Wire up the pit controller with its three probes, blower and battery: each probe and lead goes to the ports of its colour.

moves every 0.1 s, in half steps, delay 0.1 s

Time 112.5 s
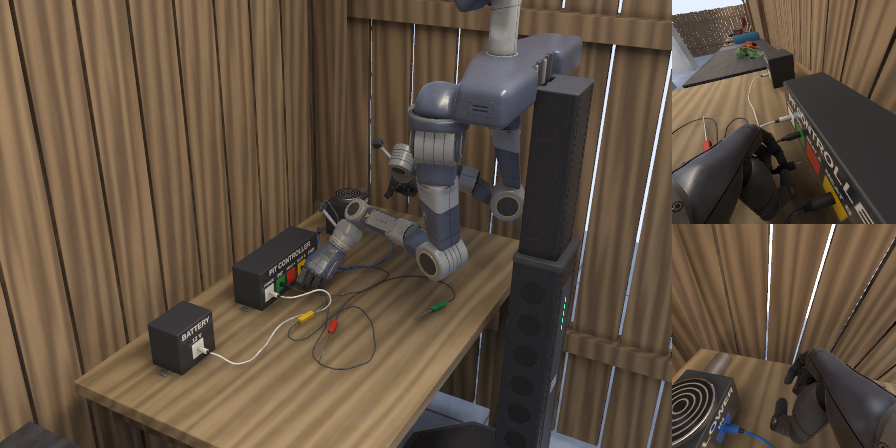C526 R544728763465588531566500575011t517529606i517566608m507543574r490540566l479539559e616708707 L479754680460589522549500587001t518466606i519444608m506455563r490457556l478458551e562707632

L487498509
L489498507
L492498505502498500500
L496498502
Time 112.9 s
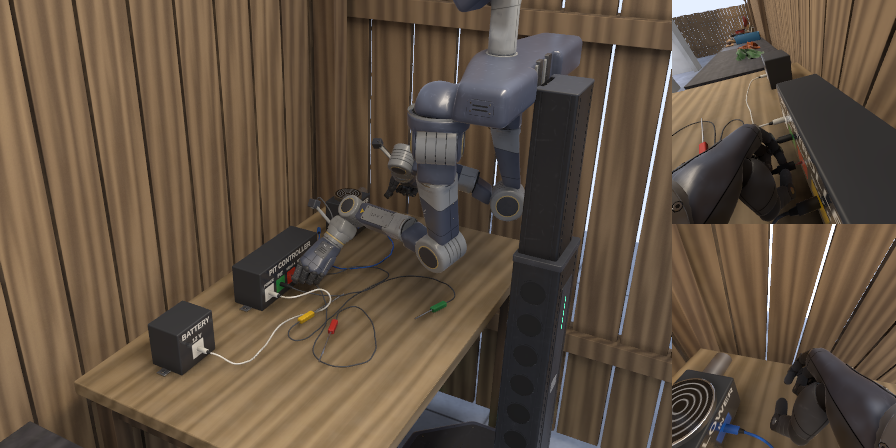C526 R544728763465588531566500575011t517529606i517566608m507543574r490540566l479539559e616708707 L476753682461590521548500588001t518466606i519444608m506455563r490457556l478458551e562706636

Lt501495498i501505497l500500501
Lt501494498i501506497
Lt501493497i501507496
Lt501490495i501510494
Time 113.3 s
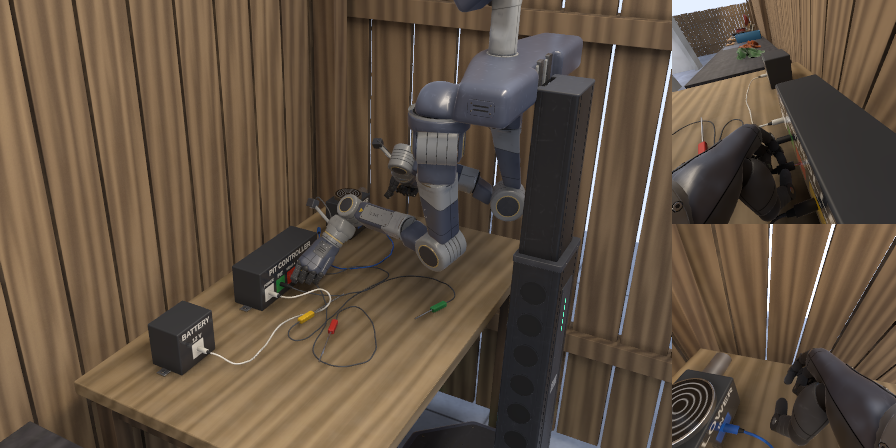C526 R544728763465588531566500575011t517529606i517566608m507543574r490540566l479539559e616708707 L476753682461589521547500588001t518465606i519444608m506455563r490457556l478458551e562706637

L494498503500500500500t502483490i503516489m500500501r500501501
L490498505t504476484i505522483
L489498507498498498500m501500500
L489498507498498496500t505476484r500499499
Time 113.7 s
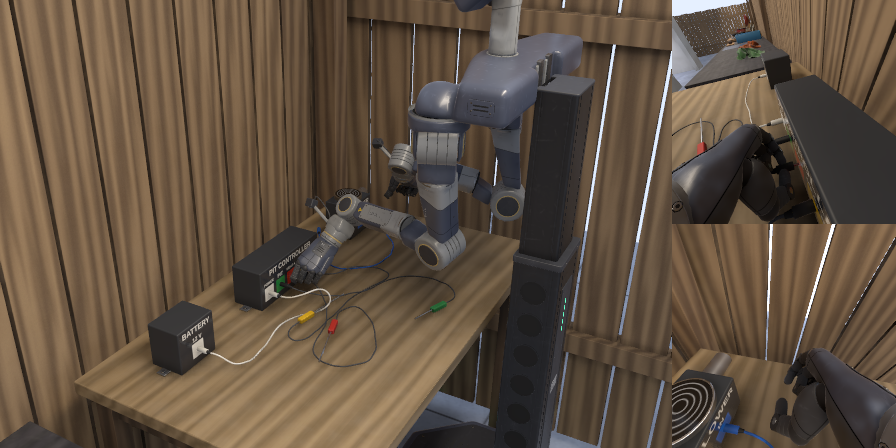C526 R544728763465588531566500575011t517529606i517566608m507543574r490540566l479539559e616708707 L475753682461590521547500588000t517465606i519444608m506455564r490458557l478458552e562705639

L489496507498498496500l500500499
L489496507498496498500m500499499
L487496509500496498500
L485494510500496498500
